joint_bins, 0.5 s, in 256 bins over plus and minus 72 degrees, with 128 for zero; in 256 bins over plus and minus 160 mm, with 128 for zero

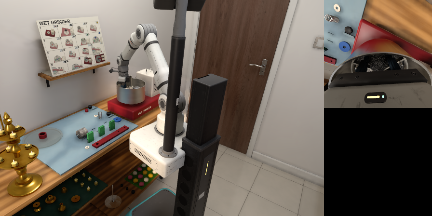R joints 10 38 96 -1 46 -51, 618 -98 932, 0 -1 -100, 66 -75 0, 53. Torso joints 522. Base. Camera -656 809 1611, 62 -64 -46, -69 -72 6

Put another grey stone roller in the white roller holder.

128 128 128 128 128 128 158 128 128 128 128
